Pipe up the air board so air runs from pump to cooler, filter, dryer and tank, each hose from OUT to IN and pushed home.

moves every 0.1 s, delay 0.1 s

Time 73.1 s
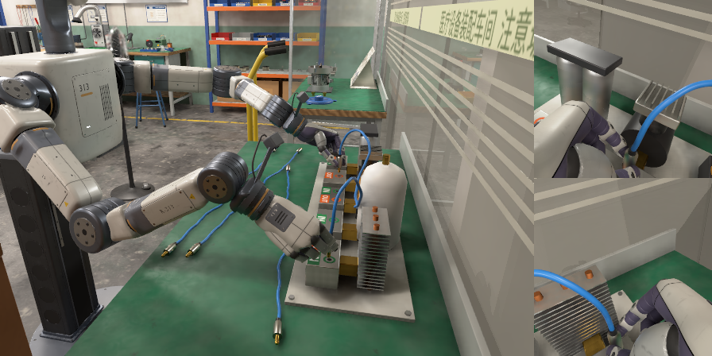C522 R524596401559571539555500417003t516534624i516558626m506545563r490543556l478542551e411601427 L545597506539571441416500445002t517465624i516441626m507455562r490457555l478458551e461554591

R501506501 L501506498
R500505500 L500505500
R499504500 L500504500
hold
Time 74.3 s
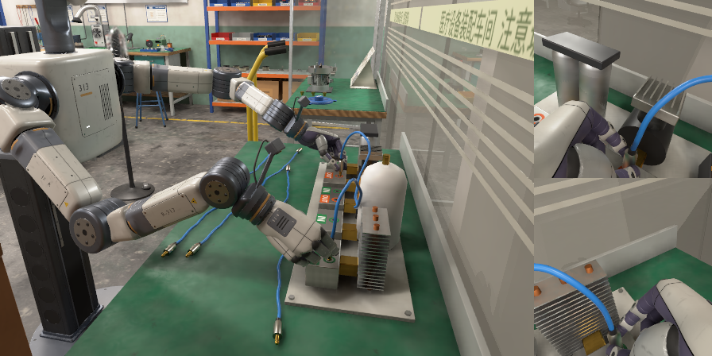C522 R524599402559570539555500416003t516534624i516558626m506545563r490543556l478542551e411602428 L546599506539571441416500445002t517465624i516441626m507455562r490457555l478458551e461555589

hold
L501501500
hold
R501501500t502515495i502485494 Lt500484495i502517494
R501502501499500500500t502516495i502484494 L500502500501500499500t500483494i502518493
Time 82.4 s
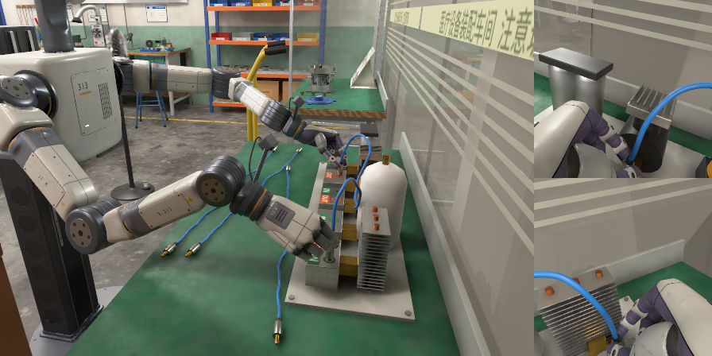C522 R524596403560570537559491420002t516535624i516560625m507543570r490541563l479540557e410602427 L546596505542570442414510450001t517466624i517444625m506455563r490458556l478458551e461555590

Rt499495501i499505501r500500502l500500502
Ri500502500r500500502
Rt500499500m500500501
Rl500499501
R501500499
Rl500500501
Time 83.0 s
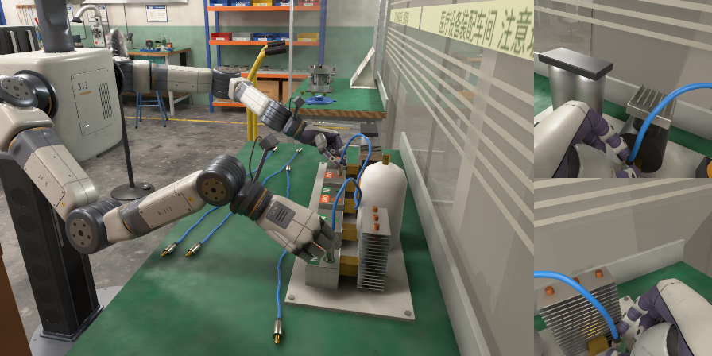C522 R524596403560571537559491420009t515530624i516564625m506544574r490540566l479539559e410602427 L546596505542570442414510450002t517466624i517444625m506455563r490457556l478458551e461555590

R502500499
hold
hold
Lt496489497
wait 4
R503503499
hold
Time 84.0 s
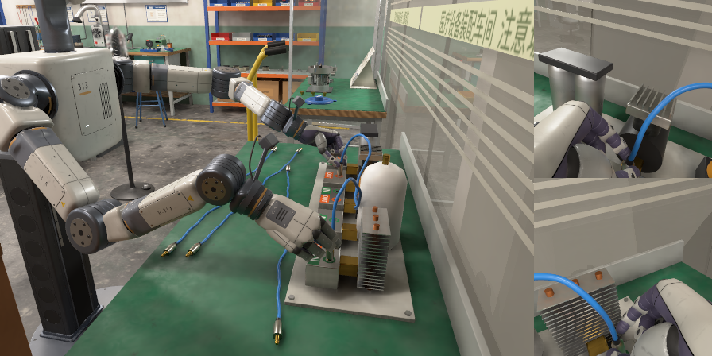C522 R524595402560571537559491420009t515530624i516564625m506544574r490540566l478539560e410602427 L546596505542570442414510450002t516466624i517444625m506455563r490457556l478458551e461555590

hold
hold
R502501501
hold
R502501501
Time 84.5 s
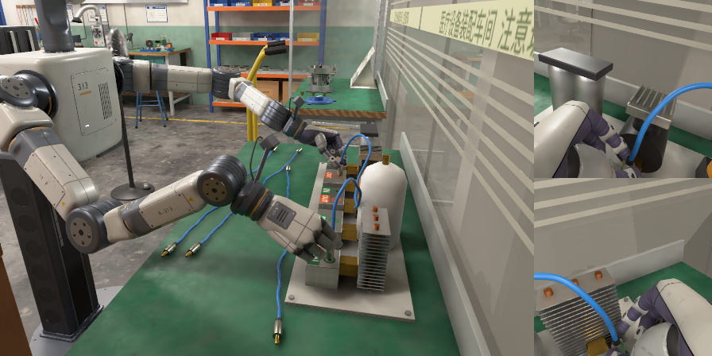C522 R524596402560571537559491420009t515530624i516564625m506544574r490540566l478539560e410601427 L546596505542570442414510450002t516466624i517444625m506455563r490457556l478458551e461555590

R502501501
Rt500504500i500496500
hold
Rt500504500i500496500
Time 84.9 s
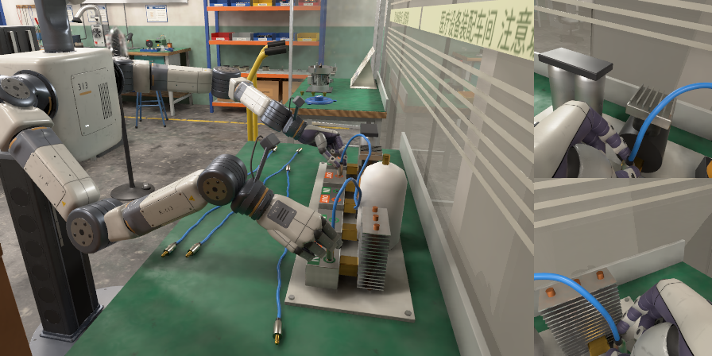C522 R524595403560571537559491420006t515532624i516562625m506544574r490540566l478539560e410601427 L546596505542570442414510450002t516466624i517444625m506455563r490457556l478458551e461555590

Rt500504500i500495500 Lt495489496
hold
Rt500504500i501495500
Rt500502499i500497499
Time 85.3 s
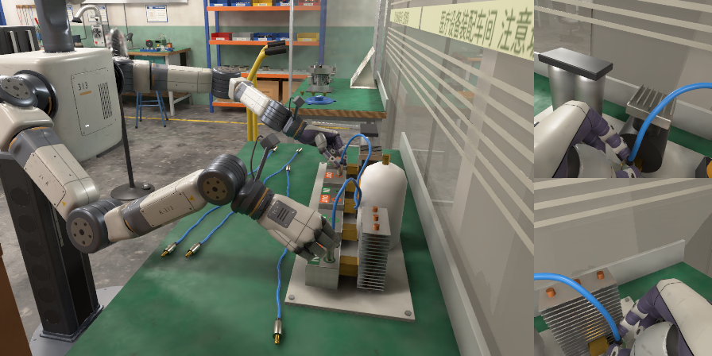C522 R524595403560571537559491420000t515535624i516558626m506544574r490540566l478539560e410601427 L546596505542570442414510450002t516466624i517444625m506455563r490457556l478458551e461555590

R502502500500500500500t500505498i501494498m500500497r500500497l501500498
R502504500
R502507500t500507498i501493498m500500497r500500497l501500497
R502509500i501493498m500500497r500500497l500500497
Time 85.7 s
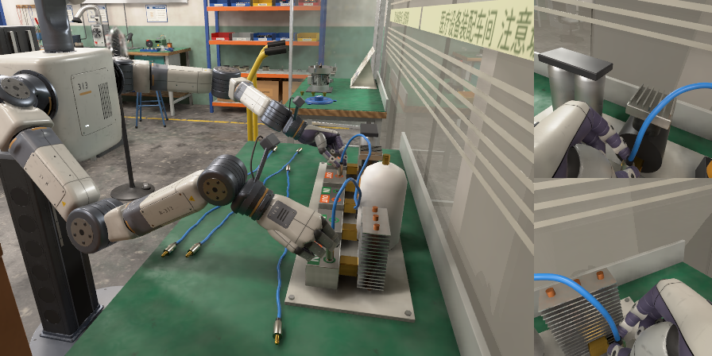C522 R525595403561570537559491420000t515536624i516556625m506544572r490540564l479539558e410602427 L546596505542570442414510449002t516466624i517444625m506455563r490457556l478458551e461555590

R502512500t500508498i501492497m500500497r500500497
R502513500t500509498i502491497m500500497r500500497l500500498
R502513500t500510497i502490496m500500497r500500497l501501498
Rt500511497i502489496m500500497l501501498
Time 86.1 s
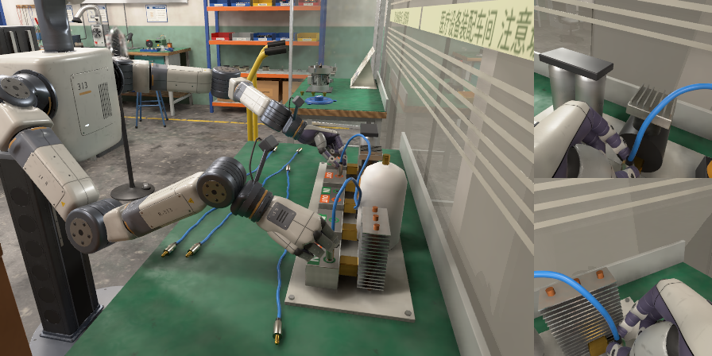C522 R525596403562570537559490420000t517536624i517556625m506544568r490540560l479540555e409602428 L546596505542569442414510450002t516466624i517444625m506455563r490457556l478458551e461556590

Rm500500497r500501497l500501498
Rm500500497l500500498
Rt499514496i502486495m500500497l500501498 Lt496486496i502515495
Rt500522491i503478490m500501498r499501499l500501499 L502510499t497478492i504523490r500500501l501500501
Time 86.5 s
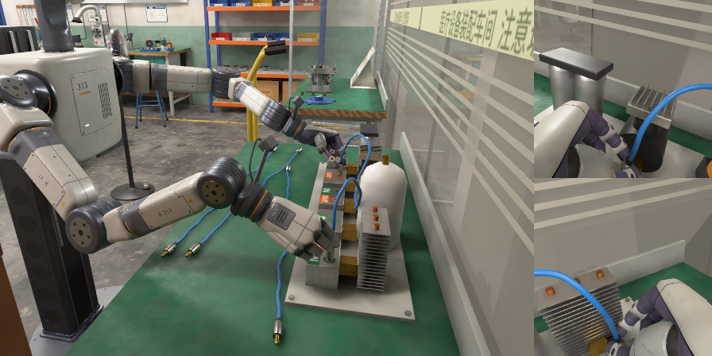C522 R525596403562570537559490420000t518537624i517556625m506544565r490541558l479540552e409602428 L546596505542569442414510450001t516466624i517444625m506455563r490457556l478458551e461556590

R502512499t501526488i504474487 Lt498474489i505527486
R502513499i504473487r500501499 L502512499t503473489i505526487
R501516498r500501499l500500499 L502514498i505526487r500499499
R501519498m500500499 L502517498l500500499
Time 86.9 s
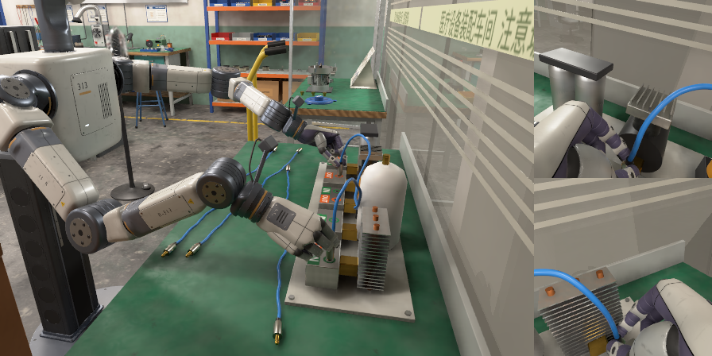C522 R524596403562569537559490420000t518538624i516556625m506545563r490542557l478541551e409602427 L546596505542569442414510450000t517464624i517444625m506455563r490457557l479458552e461556590

R502523499 L502520498
R503524499 L502522498
R504522499 L502522499
L502522499
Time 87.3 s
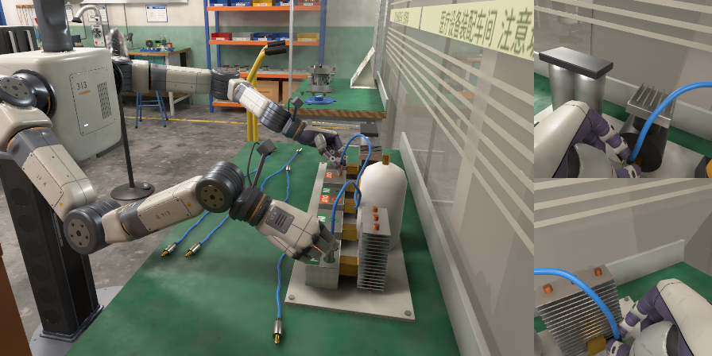C522 R524597402563569537559489420000t518538624i516556625m506545562r490542556l478541551e409603428 L546597505543569441414510450000t518464624i517444625m506455563r490457556l478458551e461557590

hold
hold
R504524499 L503523498
R504526499 L502524498
R504527499 L502525498
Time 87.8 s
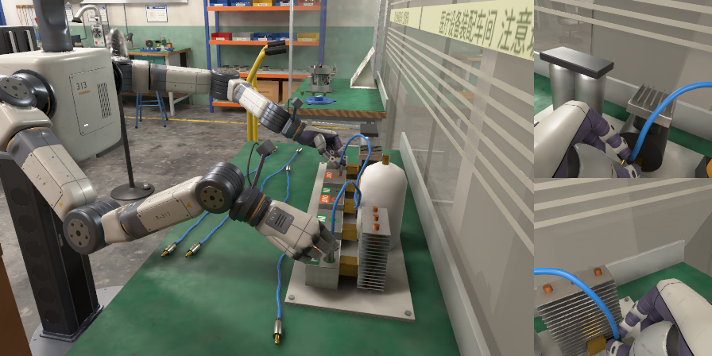C522 R524597402563568537559489420000t518538624i516556625m506545562r490542556l478541551e409603428 L546597505543568441414511450000t519464624i517444625m506455563r490457556l478458551e461557590

R504528499
L503525497
L503525497
hold
